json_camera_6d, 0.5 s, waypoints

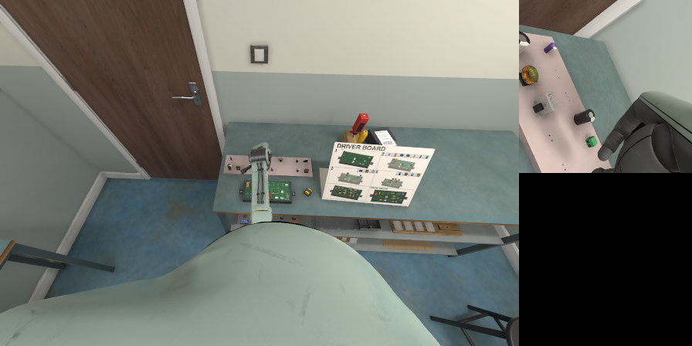R 33 -59 1063, 36 41 84, -26 -82 51, 3, tips 19 40 148, 21 72 150, 8 52 89, -13 49 80. Base. Camera 936, 0 -54 -84
{"arm": {"position": [0.033, -0.059, 1.063], "rotation": [-0.895, 0.406, 0.186, -0.264, -0.816, 0.515], "gripper": 0.003, "thumb": [0.019, 0.040, 0.148], "index": [0.021, 0.072, 0.150], "middle": [0.008, 0.052, 0.089], "ring": [-0.013, 0.049, 0.080]}, "base": [0.000, 0.000, 0.000]}

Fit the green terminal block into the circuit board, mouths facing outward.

{"arm": {"position": [0.028, -0.100, 1.097], "rotation": [-0.935, 0.114, 0.335, 0.090, -0.839, 0.536], "gripper": 0.003, "thumb": [0.019, 0.040, 0.148], "index": [0.021, 0.072, 0.150], "middle": [0.008, 0.052, 0.089], "ring": [-0.013, 0.049, 0.079]}, "base": [0.000, 0.000, 0.001]}
